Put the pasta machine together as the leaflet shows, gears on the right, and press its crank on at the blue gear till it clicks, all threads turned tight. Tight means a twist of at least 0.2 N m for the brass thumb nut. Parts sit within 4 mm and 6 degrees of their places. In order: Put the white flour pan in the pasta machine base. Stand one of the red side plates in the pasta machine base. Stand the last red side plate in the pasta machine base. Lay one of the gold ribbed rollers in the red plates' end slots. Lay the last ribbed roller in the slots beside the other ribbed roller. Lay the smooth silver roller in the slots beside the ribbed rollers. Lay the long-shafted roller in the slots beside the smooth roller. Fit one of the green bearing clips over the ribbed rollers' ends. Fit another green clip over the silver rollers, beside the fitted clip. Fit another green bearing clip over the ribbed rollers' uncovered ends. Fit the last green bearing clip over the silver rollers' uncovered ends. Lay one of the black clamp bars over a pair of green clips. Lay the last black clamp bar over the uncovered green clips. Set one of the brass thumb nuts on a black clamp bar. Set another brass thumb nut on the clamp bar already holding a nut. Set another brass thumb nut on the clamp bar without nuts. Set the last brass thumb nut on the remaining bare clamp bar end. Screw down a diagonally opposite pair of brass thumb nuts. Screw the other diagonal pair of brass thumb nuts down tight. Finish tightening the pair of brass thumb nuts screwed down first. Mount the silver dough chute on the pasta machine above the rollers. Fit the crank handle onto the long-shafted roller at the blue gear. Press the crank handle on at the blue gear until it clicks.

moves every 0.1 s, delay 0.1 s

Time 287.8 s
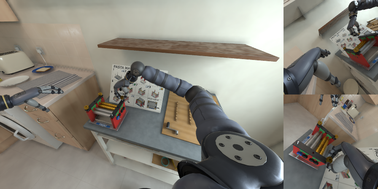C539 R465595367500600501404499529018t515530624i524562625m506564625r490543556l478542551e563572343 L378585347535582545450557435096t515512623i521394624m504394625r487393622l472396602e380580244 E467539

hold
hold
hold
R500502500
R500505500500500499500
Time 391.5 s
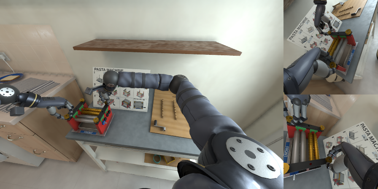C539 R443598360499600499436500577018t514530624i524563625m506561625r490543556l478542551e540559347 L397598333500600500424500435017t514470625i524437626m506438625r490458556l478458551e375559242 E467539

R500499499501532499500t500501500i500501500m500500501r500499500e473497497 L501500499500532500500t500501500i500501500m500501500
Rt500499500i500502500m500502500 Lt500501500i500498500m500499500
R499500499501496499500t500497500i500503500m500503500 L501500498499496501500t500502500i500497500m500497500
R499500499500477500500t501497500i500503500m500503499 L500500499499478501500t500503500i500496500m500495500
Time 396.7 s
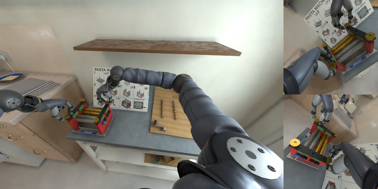C539 R442599360501600500401501515027t515526624i524567625m505567625r490541559l478541553e545559348 L397598333500600499485499401028t515475624i524432625m507432625r490460563l479461557e370556233 E467539

R500500500500455501500r500500502l501497504 L500500501500454500500
R500501500500450500500t500499500r500500502l501498503 L500500501500450500500r500500501l500500502
R499500500500446500500r500500502l501499503 L500500500500447500500r500500501
R499501500500445500500r500500502e443487490 L500500500500445500500
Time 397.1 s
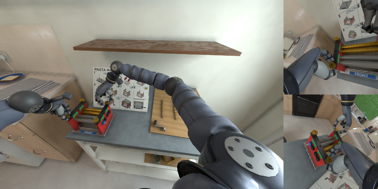C539 R442599360500600500414500448027t515526624i524568625m506568625r490540563l479539558e533562347 L397599333501600500552500414028t515475624i524432625m507432625r490460565l479461559e373554239 E467539

R500500500500450500500t500504500i500497500m500496500r500500502 L500500500499450501500t500495500i500504500m500505500
R500498500501461500500 L500499500499461501500
R501499499501474499500t500504500i500497500m500496500 L501499499499474500500i500504500m500505500e515498520
R501499500501488499500t500499500i500497500m500496500 L501500499499488500500t500501500i500504500m500505500
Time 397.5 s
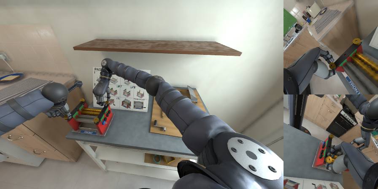C539 R442599359499600499470499405023t515527624i524565625m506565625r490540566l479539559e511558342 L397598333500600501595500469022t515473624i524435625m507436625r490460566l478461560e382554254 E467539

Ri500497501m500496501 Li500504500m499500500
R500500500i500496501m500496501 Lt501496499i499500500m500501499
Rt501504499i499500499m500500499 Lt501490498i499502499m500503498r500500498l500499498
Rt501509498i499499498m500498498r500501498l500501499 Lr500500497l501500497
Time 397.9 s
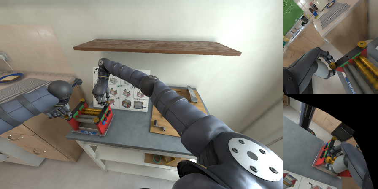C539 R442598359499600500480499402021t515526624i524563626m506562626r490540566l479539559e507556340 L397598333500600500598500479021t515473624i524437626m506437625r490460566l478461560e384553256 E467539

R501501501500501499500t501513497i499497498m500496497r500500497l500500497 L500500500500501500500i499504499m500504499l501499497
R500500500500511499500t501511498i499495499r500500497l501500497 L500500500500510500500r500500497l501499497
R500500500500523500500t501506499i500497500m500497499r500500497l501500497 L500500500500522500500r500500497
R501500500500536501500r500500497e549510516 L500500500500536500500r500500497l500500498
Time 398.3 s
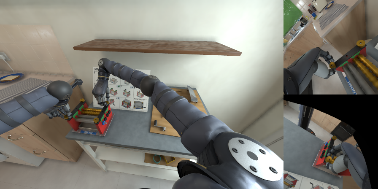C539 R442599360501600500473500404019t514529624i524563625m507562625r490540563l479539557e509557341 L397598333500600500596500473019t515471624i524437625m506438625r490460563l479460556e383553255 E467539

R501500500500548500500i499497499r500500497l500500498 L500500500500548500500t500491498i499505499r500500497l500500498
R500500500500554500500t501508498i499496498m499496498r500500497l500500498e560505511 L501500500500553499500m500504498l500500498e477501462
R500500500500554501500t502509498m499495498l500500498 L501500500500554499500t500490497i499506498m499505498r500499497l500499498
R500500499500550501500t502510498i499496499r500501497l500501498 L500500499500550500500t500489497l500499498e487502472
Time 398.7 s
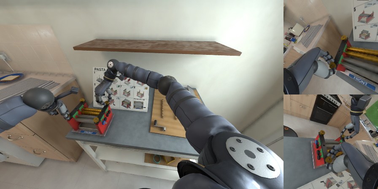C539 R442599360501600500420501440019t514529624i524563625m506562625r490540560l479539554e531560347 L397598333500600499560499420018t515471624i523437626m506438625r491460559l479460553e374554242 E467539

R500500499500546501500i499495499 L500500499501546499500e491499480
R500499499500543501500t502511497l500501499 L500500500501544499500r499499499l500499499
R500500499499542501500r499501499l500501499 L500500500500542499500
R499500499499542501500e500500500 L500500500500542499500
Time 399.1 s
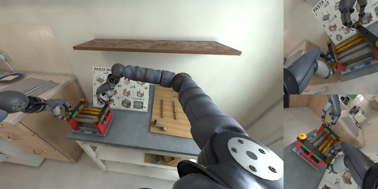C539 R442598360501600501400501506019t514529624i523563625m506562625r490541557l479540552e545557348 L397598333500600500493500400018t515470624i523436625m505438625r490459557l478459551e370554233 E467539

R499500499500543500500e490510500 L500500500500543500500r500498499
R499500499500545500500r500502499l500501500 L500500500500544500500
R499500500500548500500 L500500500500547500500
R499500500500551499500 L500500499500551500500
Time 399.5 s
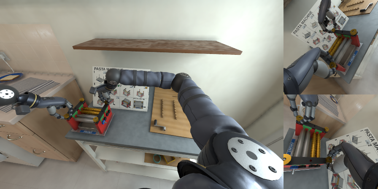C539 R443597360499600500424500565019t514529624i523563625m506562625r490542556l478541551e542557348 L397597333500600499435499424018t515470624i523437625m505438625r490457556l478458551e373558239 E467539

R499499500500547499500t501506499i500498500m500498500 L500500499500547499500t500494499i500503499m500503499
R499499500500534499500t500501500i500499500m500499500r500499500 L500500500500534499500t500499500i500501500m500501500
R499499499500516499500t500499500i500502500m500501500 L501499499500516500500t500501500i500498500m500499500
R500500499500498499500t501498500i500504500m500503500 L500500499500497501500t500502500i500497500m500497500
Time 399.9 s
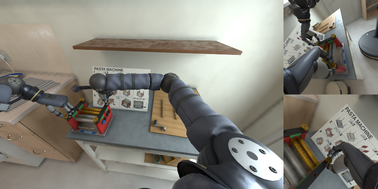C539 R443597360499600500478500598020t512527624i523562625m506562625r490543556l478542551e529557347 L397597333501600500402501479019t515471624i524436625m505438625r490457556l478458551e383558255 E467539

R500500499500480499500 L499501499500479501500t500503500i500496500m500496500
R501501499500462499500e532500503 L499501499500461501500i500498500e474502463
R501500500500451500500t501500500i500501500m500503500r500499502l500499501 L500499500500451501500t500501500i500499500m500497500r500501502l500501501
R502499500500450500500i500501500r500499504l501498505 L501499499500450500500m501497500r500504504l501503503
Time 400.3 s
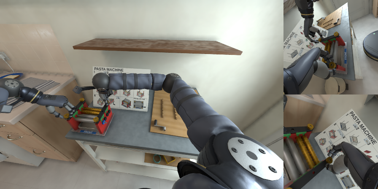C539 R442598359500600500453500588025t513526624i523566625m506565625r490542556l478542551e535558347 L397598333500600500412499453026t515474625i524433625m505434625r490457556l478458551e378560247 E467539

R501500500500452500500t501500500i500502500l500499503e524499500 L501500500501452500500i500499500r500501505l500501504
R500500501500454501500r500499506l501499505 L500500501501454500500r500501503l500501503
R500500501499456501500t501500500m500501500l501499504 L500500500501456500500r500499504l500499504
R501501501499456500500r500499505 L501500499501456500500
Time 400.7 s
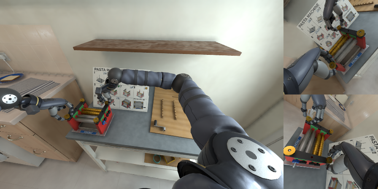C539 R442598359500600501406500535027t514526624i523568625m506568625r490541561l478540555e545558348 L397598333499600499465499406028t515475625i524432625m506432625r490459561l478460555e371557234 E467539

R500500501500455500500r500500502l500500502 L501499500500456500500r500499503
R500500501500454500500r500500501l500500501 L500499501500454500500r500500502l500500501
R499500500500450500500 L499500501500450500500
R499500500500447500500e453498495 L500501501500447500500r500501501l500501501
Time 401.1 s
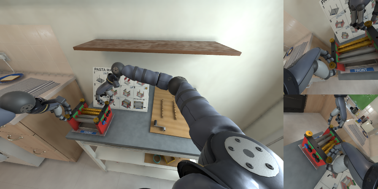C539 R443598360501600500405501469028t515526624i523568625m506568625r490540565l479539559e539562347 L397598333500600500531500405028t515475625i524432625m506432625r490459564l478459558e371554236 E467539

R500501500499446500500e444488492 L500500500500445500500r500501501
R500500500500449500500t500505500i500496500m500495500 L500499500500448501500t500494500i500504500m500505500l501501501
R500499500500459500500 L501499500499458501500
R500499500501471499500i500496500m500495500 L501500499499471500500t500497500i500505500m500505500
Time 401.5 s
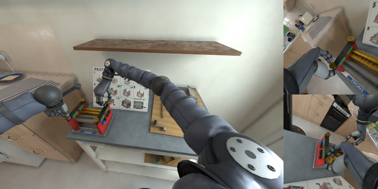C539 R442599360499600499454499411026t515527624i523567625m506567625r490540566l479539559e517559344 L397598333500600501589500454026t515473625i524433625m506433625r490460566l478461559e379553250 E467539

R500500499501485499500t500499500i500496500m500495500 L500500499499485500500t501500500i500505500m500505500
Ri500501500m500495500 Li500505500m500501500
R501500500i500501500m500495500 Lt501494499i500500499m500501499
Rt500503500i500499500m500499500 Lt501488497i499501499m500502498r500500499l500500499
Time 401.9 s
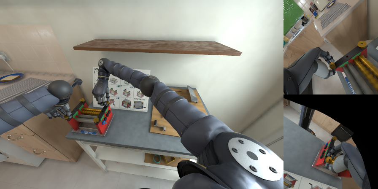C539 R442598359499600499480499402021t515527625i524564625m506560626r490540566l479539559e507557340 L397598333500600500598500480021t514473625i524438626m506437626r490460566l479461559e384554256 E467539

Rt501508498i500496499m500498498r500500499l500500499 Lt502487497i499502499m500504498r500500497l500500497
R501500501t501509498r500500497l500500497 Lt502490497i499504499l501500497
R501500501500508500500t501509498i499496499m500495498 L500500500500508500500r500500497
R501500500500520500500i499495499r500500497l501501497e527503512 L500500500500520500500t502490498r500500497l501499498
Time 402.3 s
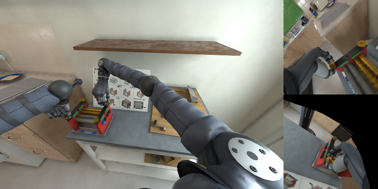C539 R442598359500600500480500402019t515529624i524563625m506561625r490540564l478539558e507557340 L397598333500600500598500480019t514471624i524437625m506437625r490460563l479461557e384554256 E467539

R501500500500534500500t501509498m500494498r500500497 L500500500500534500500l500500498
R501500500500546500500t502511498i499494499m500493498l501501498 L500500501500546500500r500500497l500500498e476499464
R501500501500553500500t503512497m500493497r500500497l500500498 L500500500500552499500t500490497l500500498
R501500500500554500500l500500498 L500500500500553499500t500488497i500505499r500499497l500499498
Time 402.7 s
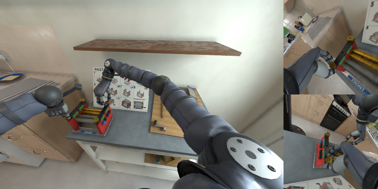C539 R443599360501600500430501429018t514529625i524563625m506561626r490540560l479540554e529561347 L397599333500600499571500430018t515471625i523437625m506438625r491460560l479460554e374554242 E467539

R501500500500551501500i499494498r500501497l500500498e545495504 L501500500500551499500i500506498m500504498l500499498e486503471
R501500500500547501500l500501498 L501500500501547499500e490497478
R501500499500544501500 L501500500501544499500i499506498r499499499l500499499
R501500499500543501500r499501499l500501499 L501500500500543500500
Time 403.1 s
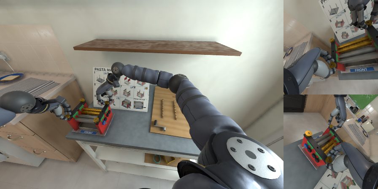C539 R443598360501600500401501486018t515529624i524563625m506561625r490541557l479541552e542558348 L397598333500600499513499401018t515470624i524437625m506438625r491459557l479459552e371553234 E467539

R500500499500543501500e503502499 L501500500500543500500t500490497m500505499
R500500499500545500500e493513499 L501500500501544499500t500495499i500502500m500502500e505512512
R500500499500547500500r500502499 L501500500501546499500t500501500i500499500m500499500r501500500e511520522
R500499499501548500500 L501500499500548500500t500501500i500498500m500498500l500501500
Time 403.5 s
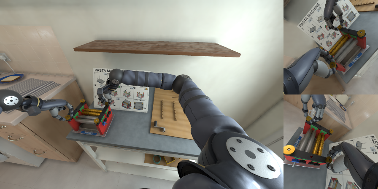C539 R443600360500600499413501549018t514529624i524563625m506561625r490542556l478542551e544560347 L397600333500600500451500413018t515470625i524436625m507438625r490458557l478459551e371558235 E467539

R499499499501551500500 L501500500500551500500t500503500i500497500m500497500
R500499499501547500500t502506498i500497499m500496498 L501500500500547500500t500503500i500497500m500497500
R500499499501534500500t501501500i500501500m500499500r500499500 L501499500500534500500i500498500
R499499499500516500500t501499500i500502500m500502500 L500499499500516501500t500501500
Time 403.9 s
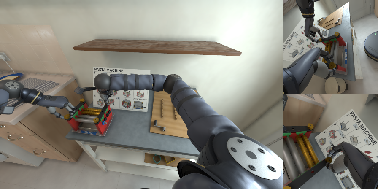C539 R443599360500600500466500594018t513529624i524562625m506561625r490543556l478542551e532559347 L397599333501600500406501467025t515474625i524433625m506434625r491458557l478460551e380561251 E467539

R499499498500498500500t502498500i500503500m500503500 L499499499500497501500
R499500498500479499500t502497500i500504500m500504500 L499500499500479501500
R499500499500461499500t501497500i500504500m500503500 L499501499500461501500t500501500r500501501l501500501
R500500500500452500500t500499500m500504500r500500501l500500501e536500502 L500500500500451500500m500499500r499500503l501502502e474502458
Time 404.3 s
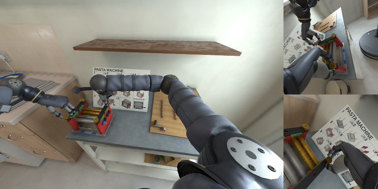C539 R443599359500600500466500594024t514526624i524565625m507564626r490542556l478542551e531559347 L397599333500600500406500467027t515475625i524432625m506433625r491458557l478460551e380561251 E467539

R501499500500451501500t501500500r500499502l500499504 L501499500500450500500t500500499r499501503l500501505
R501499500500453501500r500498506l500499503e525498500 L501499500500453500500t500499500r499501506
R500500500500455501500r500499504l501498505 L500499500501455500500l500500503
R500499501500456501500l500500503 L500500500501456500500r500500504
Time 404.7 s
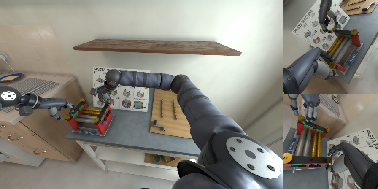C539 R443599359501600500413501549029t515525624i524568625m507568626r490541559l478541554e544559348 L397599333499600499451499413028t515475624i524432625m506432625r490460561l478461556e372560236 E467539

R500499501499456501500r500500502l500500503 L500500500501456500500l501500502e498495496
R499499501499456501500 L500500500501456500500r500500502
R500500500500454500500r500500502 L500499501500454500500l500500502
R500500500500450500500r500500502l501500501 L500499501500450500500
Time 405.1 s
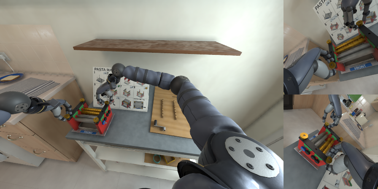C539 R443598360500600500401500486029t515525624i524568625m507568626r490540563l478540558e542561347 L397598333500600500515500401027t515474625i524432625m506432625r490460565l479461558e370557234 E467539

R500501500500447500500r500500502e453497495 L501500500500447500500l500500501
R499501500500446500500r500500502l500499501 L500500500500446500500
R499500500500449500500t500505500i500496500m500494500l500499501e443483486 L500500500499449501500t500494500i500505500m500505500
R500499499500459500500r500500501 L500501500499459501500
